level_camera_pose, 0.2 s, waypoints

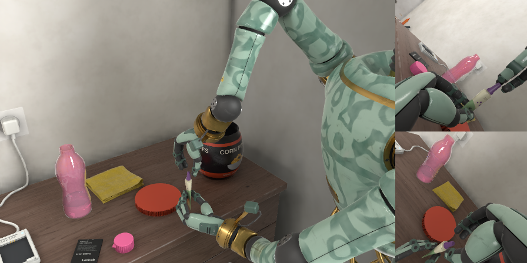R -22 446 684, 0 100 0, -67 0 74, 26, tips 12 20 104, 17 59 106, 4 59 106. L -20 520 683, -30 -18 94, 95 -5 30, 3, tips 13 -31 105, 18 -47 105, 3 -47 105. Camera 599, 0 46 89, 100 0 0
R495611421500600500433500574026t500500500i500500500m500500500 L495630421470482594595495530003t500500500i500500500m500500500

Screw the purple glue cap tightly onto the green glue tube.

R495611421500600500412500547026 L495630421471483594596495528000t501491497i499508497m500503499
